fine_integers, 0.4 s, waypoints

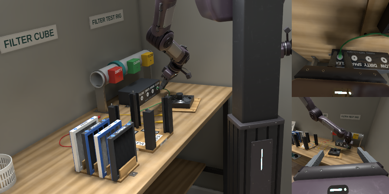R 324 -210 1045, 33 94 -7, 93 -32 17, 110. L 588 180 847, 37 44 -82, -77 64 0, 21. Base. Camera -1189 544 1425, 93 -14 -33, -18 -98 -8
32426,-21018,104483,-14514,-12272,-15317,11000,58831,18025,84688,-10885,23256,3459,2061,0,0,0

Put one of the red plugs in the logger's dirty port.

32464,-21006,104479,-14514,-12287,-15322,11000,58415,17526,85584,-10908,23266,3457,3161,-8,-7,-1
